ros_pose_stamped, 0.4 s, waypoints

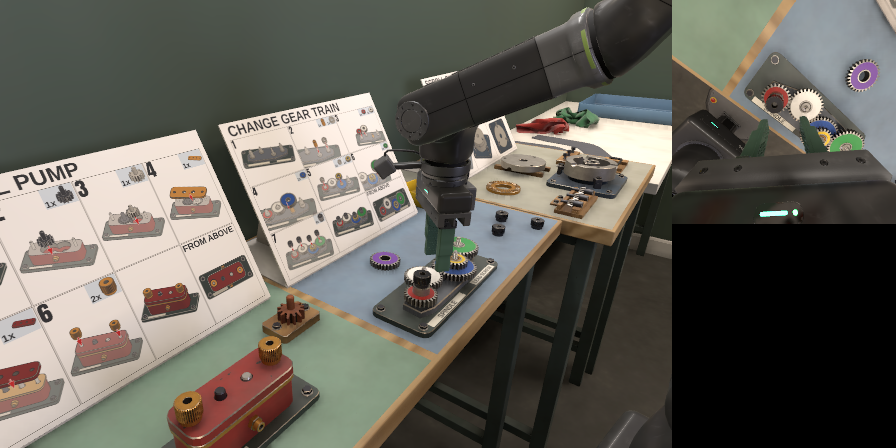R 437 -2 97, 0 0 -100, 83 -56 0, 43. Camera 57 524 442, 69 -59 -42, -65 -76 -1
pose: {position: {x: 0.4373, y: -0.0022, z: 0.0971}, orientation: {x: 0.882, y: 0.471, z: -0.001, w: 0.001}}
gripper: {position: 0.0429}

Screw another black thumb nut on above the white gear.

pose: {position: {x: 0.4556, y: -0.1002, z: 0.1096}, orientation: {x: 0.674, y: 0.739, z: 0.001, w: 0.000}}
gripper: {position: 0.0469}
